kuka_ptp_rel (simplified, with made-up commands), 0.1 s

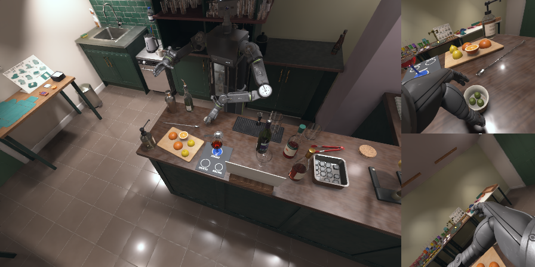R joints 38 49 -20 126 29 -53 122, 574 -181 442, 59 80 -10, 81 -59 0, 81, tips 13 -23 96, 17 101 97, 3 102 98, -11 102 95, -23 96 79. L joints 34 44 -64 111 19 -54 84, 492 93 44, 4 -41 -91, -99 -11 0, 78, tips 13 5 104, 20 -86 105, 5 -86 105, -9 -34 55, -18 -33 50. Torso joints 924. Base. Camera 1288 707 1141, -46 -42 -79, -57 82 -10

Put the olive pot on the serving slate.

L: PTP_REL {A1 -0.37, A2 -0.64, A3 -0.12, A4 -0.85, A5 -0.66, A6 0.43, A7 0.08}
L: GRIP(71.4)
L: SET_thumb({thumb_x 0.0, thumb_y -3.7, thumb_z 0.2})
L: SET_index({index_x 0.0, index_y 3.1, index_z 0.0})
L: SET_middle({middle_x 0.0, middle_y 2.5, middle_z 0.0})
